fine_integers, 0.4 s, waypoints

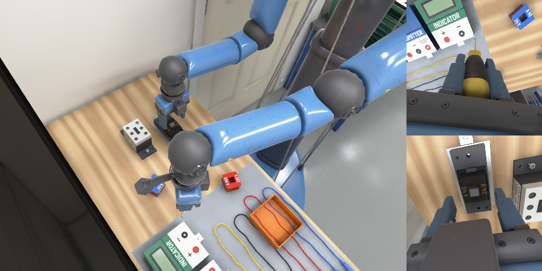R 394 -313 87, 0 0 -100, 97 -26 0, 63. L 631 -92 227, 0 0 -100, -73 -68 0, 30. Base. Camera 849 37 911, -48 -24 -85, -57 81 9
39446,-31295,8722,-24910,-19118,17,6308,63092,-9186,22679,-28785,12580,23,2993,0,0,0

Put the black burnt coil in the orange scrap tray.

39450,-31250,4099,-24990,-19007,19,6308,63101,-9182,22701,-28782,12579,25,44,8,18,2
